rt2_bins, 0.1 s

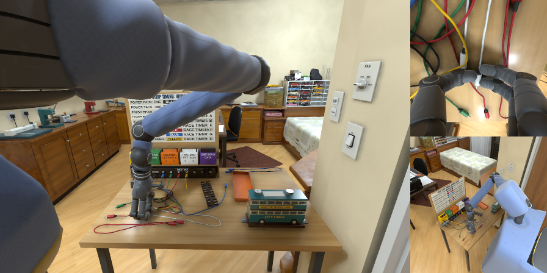R 543 -192 6, 1 7 -100, -98 18 0, 4, tips 0 -14 159, 15 11 160, -15 13 160. Base. Camera -122 -425 556, 95 -4 -31, -5 -100 -2

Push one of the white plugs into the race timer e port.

0 128 127 128 128 128 128 255 128 129 128 128 127 128 128 128 128 128 128 128
